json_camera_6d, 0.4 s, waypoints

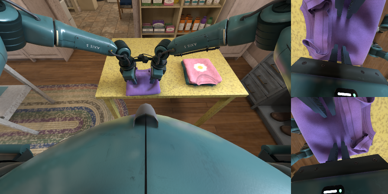R 36 -95 612, -18 45 87, 2 -89 46, 12. L -60 -90 610, 17 44 88, -4 90 -44, 12. Base. Head 0 56. Camera 1281, 0 -56 -83
{"right": {"position": [0.036, -0.095, 0.612], "rotation": [-0.983, -0.099, -0.156, 0.016, -0.888, 0.460], "gripper": 0.012}, "left": {"position": [-0.060, -0.090, 0.610], "rotation": [0.985, -0.044, -0.168, -0.036, 0.895, -0.445], "gripper": 0.012}, "base": [0.000, 0.000, 0.000], "head": [0.002, 0.979]}

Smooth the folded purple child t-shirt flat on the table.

{"right": {"position": [0.036, -0.093, 0.614], "rotation": [-0.983, -0.091, -0.160, 0.017, -0.911, 0.413], "gripper": 0.012}, "left": {"position": [-0.060, -0.088, 0.612], "rotation": [0.985, -0.036, -0.170, -0.036, 0.914, -0.405], "gripper": 0.012}, "base": [0.000, 0.000, 0.000], "head": [0.002, 0.979]}
